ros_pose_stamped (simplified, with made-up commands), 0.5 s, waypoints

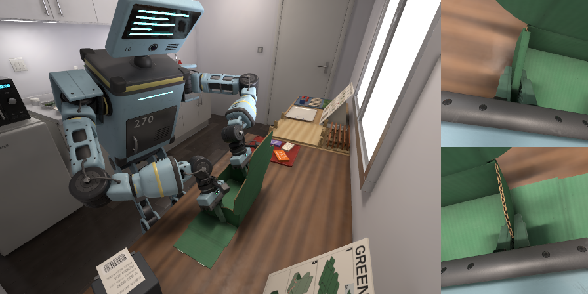R 579 -81 21, 44 6 -89, 14 -99 0, 3. L 544 144 47, 41 8 -91, 15 -99 -2, 11. Base. Camera 879 -470 586, -55 68 -49, 78 63 0
right_pose: {position: {x: 0.5793, y: -0.0806, z: 0.0213}, orientation: {x: -0.971, y: -0.070, z: -0.230, w: 0.016}}
right_gripper: {position: 0.0027}
left_pose: {position: {x: 0.5437, y: 0.1443, z: 0.0474}, orientation: {x: -0.974, y: -0.070, z: -0.212, w: 0.024}}
left_gripper: {position: 0.0111}
base: {forward: 0.0000, left: 0.0000, turn_left: 0.000}

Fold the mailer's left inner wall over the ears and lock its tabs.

right_pose: {position: {x: 0.5792, y: -0.0826, z: 0.0115}, orientation: {x: -0.970, y: -0.072, z: -0.230, w: 0.004}}
right_gripper: {position: 0.0000}
left_pose: {position: {x: 0.5450, y: 0.1460, z: 0.0499}, orientation: {x: -0.974, y: -0.068, z: -0.212, w: 0.032}}
left_gripper: {position: 0.0043}
base: {forward: -0.0001, left: 0.0000, turn_left: 0.000}
